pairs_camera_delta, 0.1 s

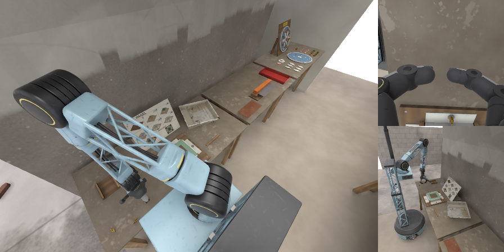R -298 428 914, -3 62 78, -74 -54 40, 16, tips 0 -21 158, 30 124 157, 0 19 160, -30 125 157. Base. Head -43 50. Camera 1081, 0 -64 -77

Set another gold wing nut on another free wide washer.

position x=-19 y=+45 z=-37 rotation rx=+0.0 ry=-7.0 rz=-7.5 grip=+1 thumb thumb_x=+0 thumb_y=+0 thumb_z=+0 index index_x=+0 index_y=+0 index_z=+0 middle middle_x=+0 middle_y=-1 middle_z=+0 ring ring_x=+0 ring_y=+0 ring_z=+0 | base forward=+0 left=+0 turn_left=+0.0
